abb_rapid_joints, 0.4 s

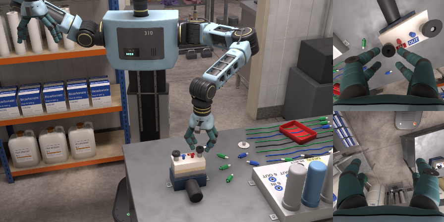R joints 167 58 -130 96 -51 116 123, 363 -330 490, 0 0 -100, 0 100 0, 112, tips 19 -66 131, 19 66 131, -19 66 131, -19 -66 131. L joints 102 45 -113 87 -81 75 -64, 529 241 148, 0 0 -100, -24 -97 0, 34, tips 18 26 131, 19 -25 131, -19 -25 131, -19 25 131. Torso joints 771. Base. Camera 1599 171 908, -86 -4 -50, -3 100 -2
T_ROB_R: MoveAbsJ [167.0,58.2,-129.9,96.2,-51.3,115.6,123.2], vmax, fine, tool0;
T_ROB_R: g_MoveTo 111.7;
T_ROB_R: Set_thumb [18.6,-65.9,131.1];
T_ROB_R: Set_index [18.6,65.7,131.2];
T_ROB_R: Set_middle [-18.6,65.7,131.2];
T_ROB_R: Set_ring [-18.6,-65.7,131.2];
T_ROB_L: MoveAbsJ [101.5,44.5,-113.2,87.4,-81.0,75.3,-63.7], vmax, fine, tool0;
T_ROB_L: g_MoveTo 34.3;
T_ROB_L: Set_thumb [18.1,25.6,130.7];
T_ROB_L: Set_index [18.6,-24.9,130.6];
T_ROB_L: Set_middle [-18.6,-24.9,131.0];
T_ROB_L: Set_ring [-18.6,24.7,131.0];
Set_torso [771.1];
Set_base [0.0,0.0,0.0];

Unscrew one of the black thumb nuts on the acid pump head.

T_ROB_R: MoveAbsJ [167.0,58.1,-129.9,96.1,-51.3,115.6,123.2], vmax, fine, tool0;
T_ROB_L: MoveAbsJ [99.2,44.3,-110.4,82.5,-81.5,77.0,-130.9], vmax, fine, tool0;
T_ROB_L: g_MoveTo 34.2;
T_ROB_L: Set_thumb [18.1,25.4,130.7];
T_ROB_L: Set_index [18.6,-24.9,130.4];
T_ROB_L: Set_middle [-18.6,-24.5,130.5];
T_ROB_L: Set_ring [-18.6,24.2,130.5];
Set_torso [770.3];
